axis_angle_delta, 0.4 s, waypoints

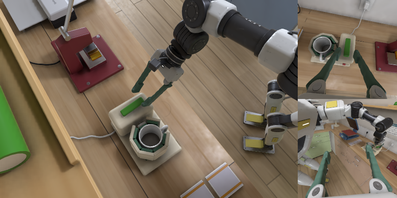R 446 -118 400, -10 95 -29, 95 18 26, 124. L 804 322 177, 47 47 -75, 70 -71 0, 44. Camera 715 630 869, 9 -40 -91, -98 -19 -1

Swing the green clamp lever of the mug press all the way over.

right position: 0.0 -0.1 0.0; rotation: 0.48 -0.68 -0.56 0.1
left position: -4.5 -4.6 5.9; rotation: 0.10 0.80 0.59 0.4
